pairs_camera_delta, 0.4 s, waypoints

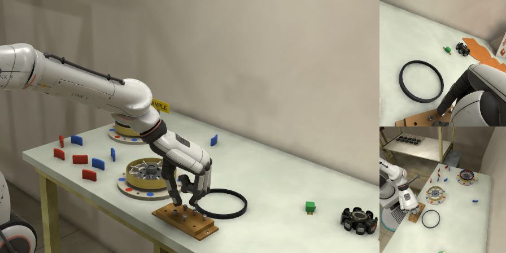R -10 178 1264, -4 93 38, 100 2 6, 4, tips 21 48 177, 23 85 178, 9 62 106, -14 57 94, -30 55 85. Base. Camera 1544, 4 -93 -37

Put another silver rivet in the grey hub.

position x=-1 y=+2 z=+9 rotation rx=-0.1 ry=+0.1 rz=-0.1 thumb thumb_x=+0 thumb_y=+0 thumb_z=+0 index index_x=+0 index_y=+0 index_z=+0 middle middle_x=+0 middle_y=+0 middle_z=+0 ring ring_x=+0 ring_y=+0 ring_z=+0 little little_x=+0 little_y=+0 little_z=+0 | base forward=+0 left=+0 turn_left=+0.0
